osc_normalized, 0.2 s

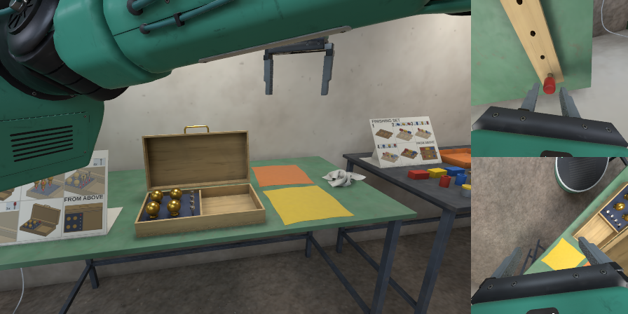R 406 -433 478, 0 0 -100, 0 100 0, 110. L 483 778 104, 20 6 -98, -27 96 0, 40. Base. Camera -116 -583 494, 82 48 -30, 50 -87 -2

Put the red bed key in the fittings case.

[0.000, 0.000, 0.000, 0.000, 0.000, 0.000, -1.00, 0.013, 0.002, -0.072, 0.000, 0.000, 0.000, 0.28, 0.000, 0.000, 0.000]
